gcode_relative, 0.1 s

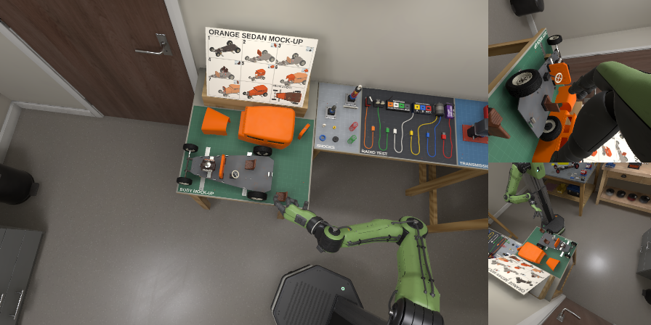R 452 -392 1041, 29 -65 -70, 95 27 13, 96, tips 15 -12 123, 24 105 125, 6 106 126, -10 40 66. Base. Camera 547 -167 2220, 10 -24 -97, -92 -40 0

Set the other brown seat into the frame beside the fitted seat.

G91 G1 X0.5 Y-0.7 Z-12.7
